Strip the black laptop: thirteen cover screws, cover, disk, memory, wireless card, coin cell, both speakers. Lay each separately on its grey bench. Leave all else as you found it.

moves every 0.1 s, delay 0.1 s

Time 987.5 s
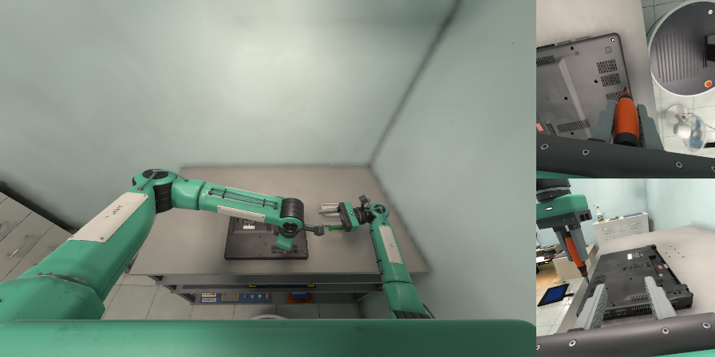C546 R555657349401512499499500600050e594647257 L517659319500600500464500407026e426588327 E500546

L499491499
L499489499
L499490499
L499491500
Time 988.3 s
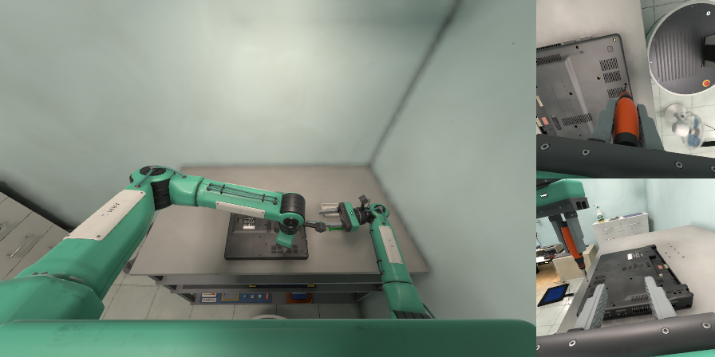C546 R555657349401512499499500600050e594647257 L517653319500600500464500407026e425586327 E500546

L492497506502510501500
L483494514504521502500
L473495525506534503500
L466497532507545505500e477471503
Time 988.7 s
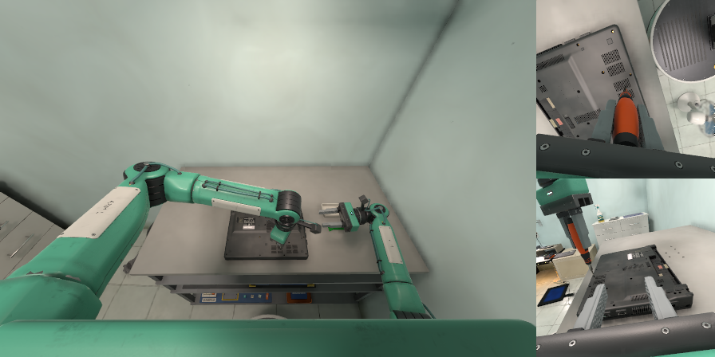C546 R554657349401512499499499600050e594647257 L511652325499600506438503421026e420581328 E500546

L461499536508550507500e473467502
L460499536508551507500e471468499
L458500536508552508500e467473495
L458500536508551509500e469475493
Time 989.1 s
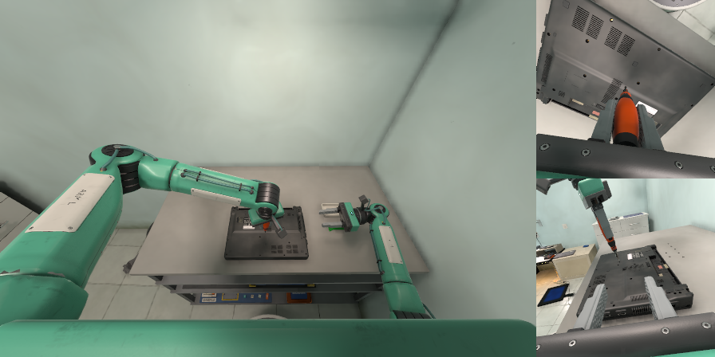C546 R555657349401512499499499600050e595647257 L494652341498598519401500486026e407567328 E500546

L459501536508550512500e475472494
L460500537508549515500e482472495
L461500537508549518500e485475495
L460501537509549519500e485476494
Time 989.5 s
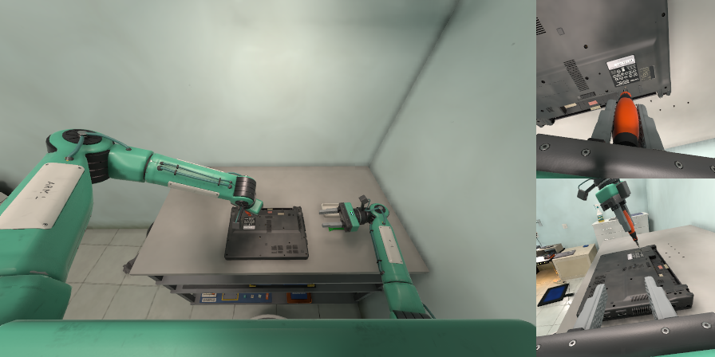C546 R555657349401512499499499600050e595647257 L477653357497594533420478555026e398556325 E500546

L461503535509547518500e483487492
L463506533508543516500e475505488
Re499500502 L469516527506534514500e479518489
L477525521505525511500e488523493
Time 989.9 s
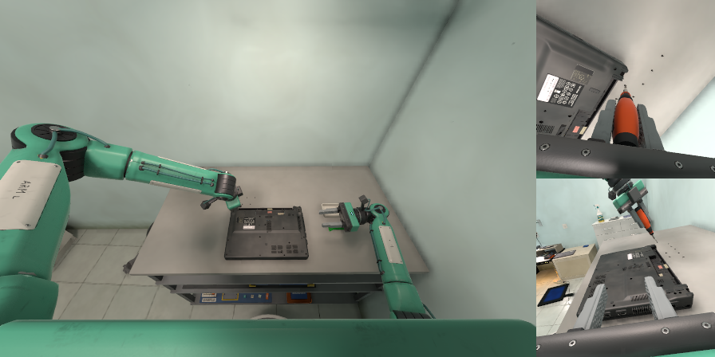C546 R555657349401512499499499600050e595647257 L461657372499590544474457586026e389555320 E500546

L487524513503516508500e495525496
L492518508502510505500
L496511502501505503500
L499506498
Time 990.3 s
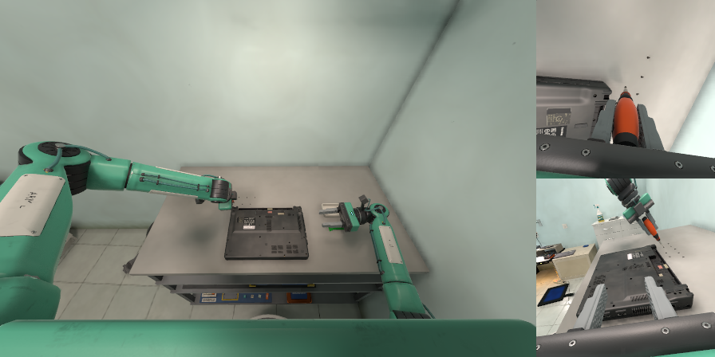C546 R555656349401512499499500600050e595647257 L457666376499588547493453588026e388562319 E500546

L501504496
L500503496
L500501497
L500501496
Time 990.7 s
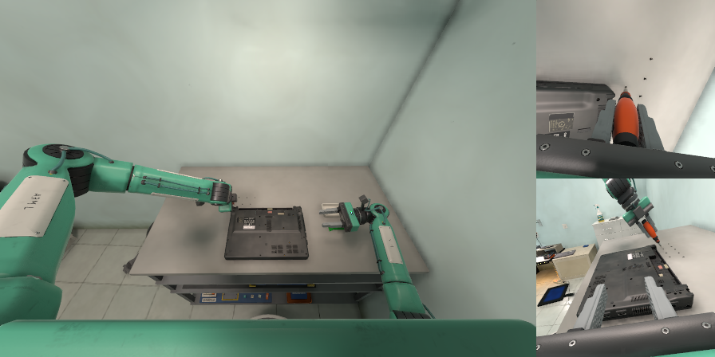C546 R555656349401512499499500600050e595647257 L457667375499588547493453588026e388564319 E500546

L500500496
L500498495
L500494493
L500490493
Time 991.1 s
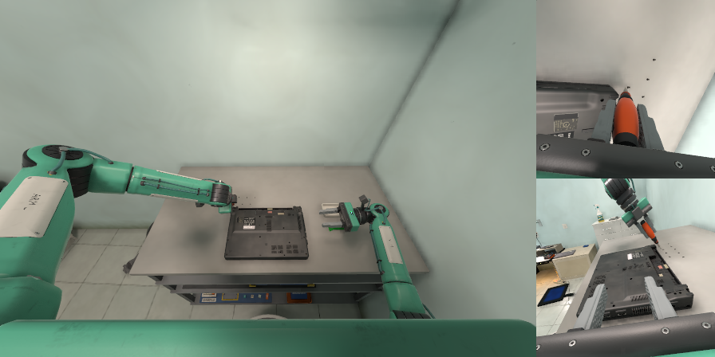C546 R555656349401512499499500600050e595647257 L457667373499588547493453588026e387563318 E500546

L500485495
L500480497
L499479498
L500481498
